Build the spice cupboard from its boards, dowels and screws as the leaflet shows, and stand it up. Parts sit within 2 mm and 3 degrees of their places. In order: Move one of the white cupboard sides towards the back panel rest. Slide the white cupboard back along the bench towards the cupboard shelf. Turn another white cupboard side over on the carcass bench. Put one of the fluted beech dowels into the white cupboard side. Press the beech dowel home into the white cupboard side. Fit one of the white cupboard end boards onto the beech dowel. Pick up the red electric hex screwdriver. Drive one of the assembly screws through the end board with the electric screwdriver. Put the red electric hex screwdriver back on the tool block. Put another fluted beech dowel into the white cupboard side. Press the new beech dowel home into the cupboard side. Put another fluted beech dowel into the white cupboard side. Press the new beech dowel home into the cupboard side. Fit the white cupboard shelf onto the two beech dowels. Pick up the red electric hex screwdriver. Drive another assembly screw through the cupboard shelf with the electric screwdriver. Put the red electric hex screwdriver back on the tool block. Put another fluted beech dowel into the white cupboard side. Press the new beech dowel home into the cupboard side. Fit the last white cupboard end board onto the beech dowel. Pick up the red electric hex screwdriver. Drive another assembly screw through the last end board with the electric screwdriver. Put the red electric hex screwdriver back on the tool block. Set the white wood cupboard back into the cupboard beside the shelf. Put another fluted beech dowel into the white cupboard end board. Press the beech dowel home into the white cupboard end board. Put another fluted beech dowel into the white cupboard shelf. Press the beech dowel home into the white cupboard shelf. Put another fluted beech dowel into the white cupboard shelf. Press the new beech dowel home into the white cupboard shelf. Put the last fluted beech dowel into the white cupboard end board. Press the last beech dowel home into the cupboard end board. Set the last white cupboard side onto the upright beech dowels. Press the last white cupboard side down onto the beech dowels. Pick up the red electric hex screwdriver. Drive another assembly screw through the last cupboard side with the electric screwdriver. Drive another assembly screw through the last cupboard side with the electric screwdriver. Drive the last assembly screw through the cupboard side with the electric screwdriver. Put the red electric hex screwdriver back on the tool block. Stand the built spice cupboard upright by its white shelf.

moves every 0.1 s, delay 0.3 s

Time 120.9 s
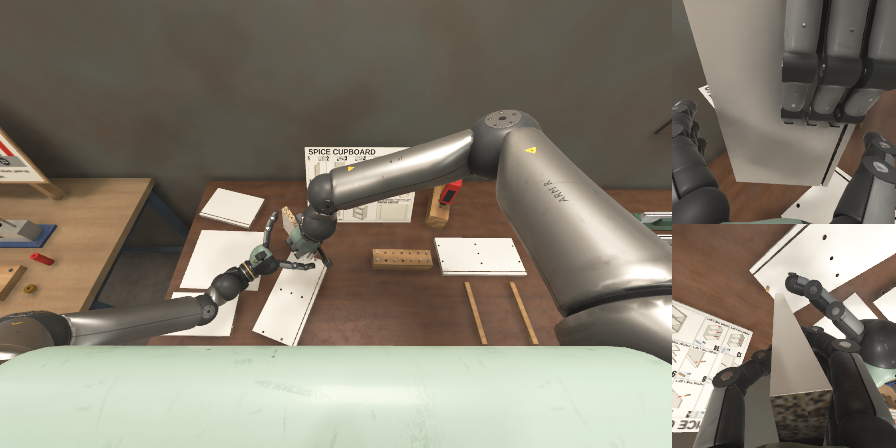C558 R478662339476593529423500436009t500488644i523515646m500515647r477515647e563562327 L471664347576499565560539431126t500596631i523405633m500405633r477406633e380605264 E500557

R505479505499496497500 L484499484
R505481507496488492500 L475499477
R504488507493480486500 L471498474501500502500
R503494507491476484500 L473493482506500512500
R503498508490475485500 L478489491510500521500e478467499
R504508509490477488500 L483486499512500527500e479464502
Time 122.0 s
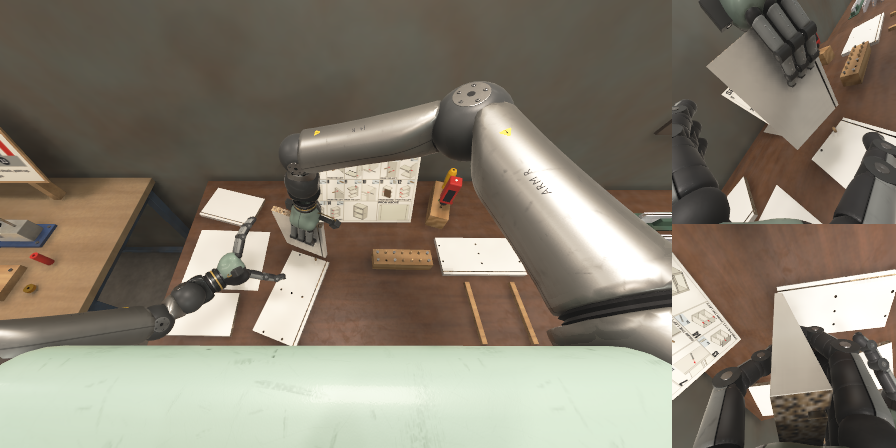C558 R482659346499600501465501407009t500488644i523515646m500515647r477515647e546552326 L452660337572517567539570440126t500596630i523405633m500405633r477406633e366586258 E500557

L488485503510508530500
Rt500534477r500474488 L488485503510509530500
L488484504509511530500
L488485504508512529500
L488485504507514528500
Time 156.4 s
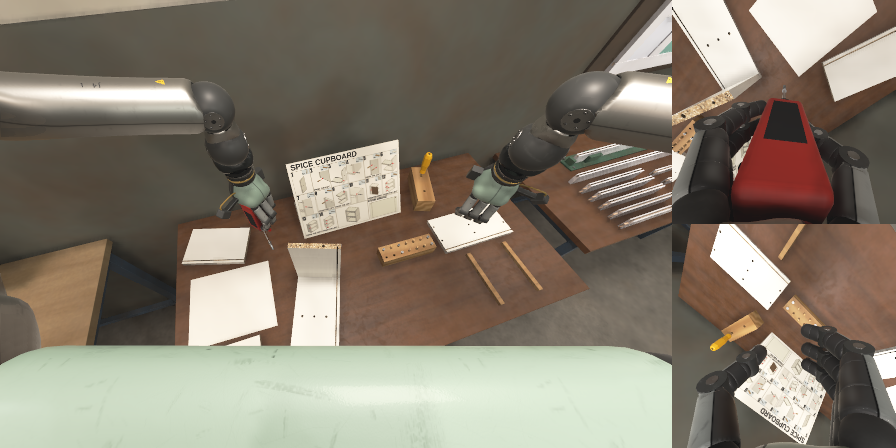C558 R587624347508597524457525413040t500471645i523528647m500528647r477528647e633532284 L451635347501600499412501548035t500525644i523473646m500472647r477512637e392536310 E500557

R500524499e498522503 L500524500e502523502
R500523499e499522502 L501522499e502523502
R500519499e499521502 L500518499e501521501
R500518498e499520502 L499517498e501519501
R499516498e499518502 L499515498e501518501
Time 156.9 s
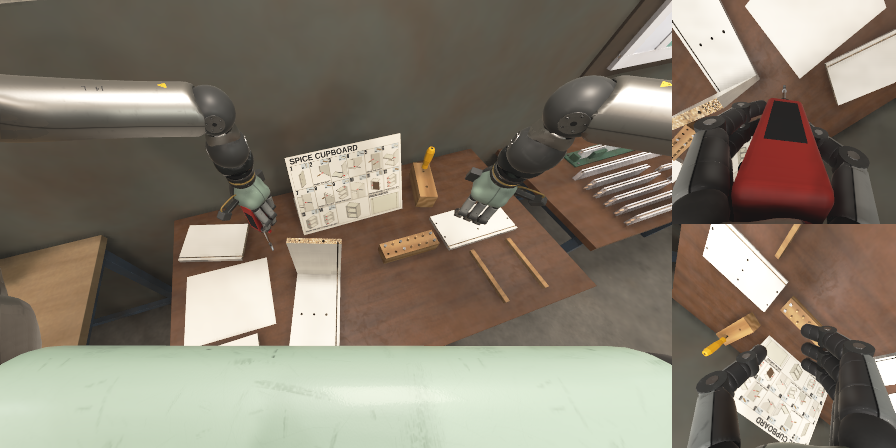C558 R587625347508597524457525413040t500471645i523528647m500528647r477528647e634533284 L451637347501600499412501548035t500525644i523473646m500472646r477512637e393537311 E500557

R499514498e498516502 L500512499e501516501
R499508499e498512501 L500507499e501512500
Le501505500
hold
hold
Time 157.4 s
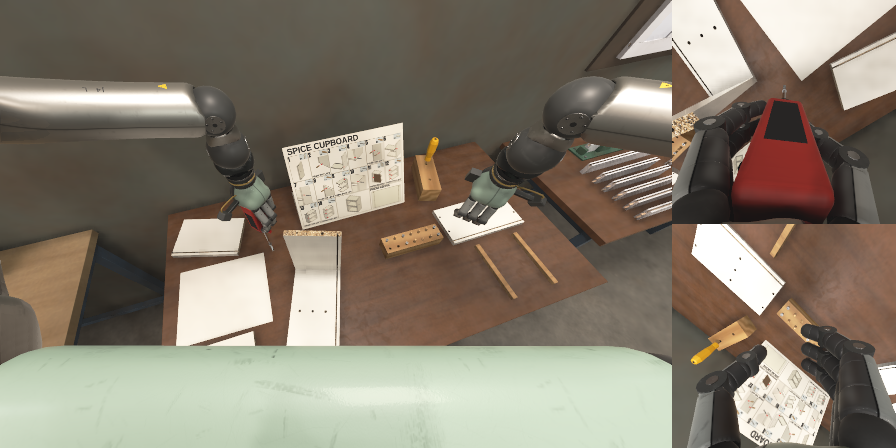C558 R587625347508597524457525413040t500471645i523528647m500528647r477528647e634533284 L451637347501600499412501548035t500525644i523473646m500472646r477512637e393537311 E500557

R500500498
hold
R494497498 L496498501500496497500
R483494496 L492497503499491492500
R468489494 L487496504498486487500
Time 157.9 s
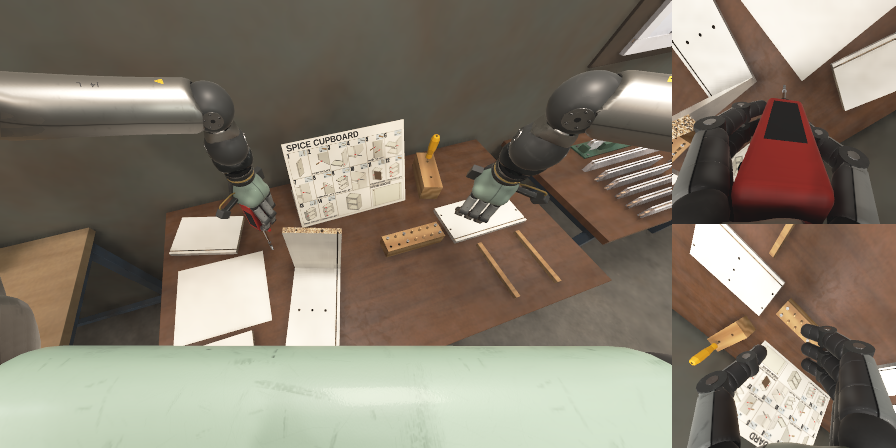C558 R587623347508597524457525413040t500471645i523528647m500528647r477528647e634532284 L451635347501600499412501548035t500525644i523473646m500472646r477512637e392536311 E500557

R454484493500499500500 L483496506498482484500
R444483492498497500500e464472534 L481495507496480483500
R440486491497496500500e455468536 L482495507495481483500
R440490492496494500500e452476535 L485496507495484485500
R440494491494491500500e451484533 L489497505496488489500
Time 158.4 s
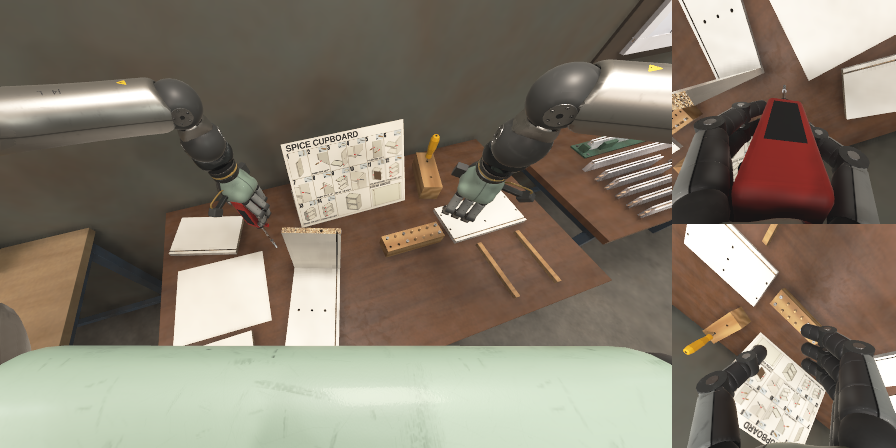C558 R574619346508597525457525413040t500471645i523528647m500528647r477528647e627528291 L446634350518598499406518530035t500525644i523473646m500472646r477512637e381540302 E500557

R441497491493489500500e447481528 L495496502497493493500
R441499492493489501500e446484524 L500497500499497497500
R440499492493488501500e448493522
R440499491492488502500e451501520 L501498498
R440500491493488502500e451504517
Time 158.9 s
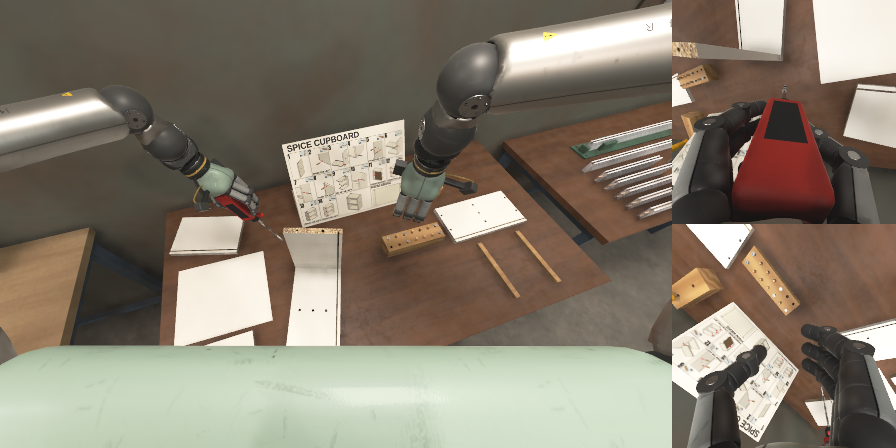C558 R542615341506598517470518406040t500471645i523528647m500528647r477528647e602514309 L440633353542591499409542503035t500525644i523473646m500472646r477512637e373545292 E500557

R440502491494489502500e449506515
R441505491495491502500e448509512
R441509491497494502500e447511509
R445511491498496501500
R451512492
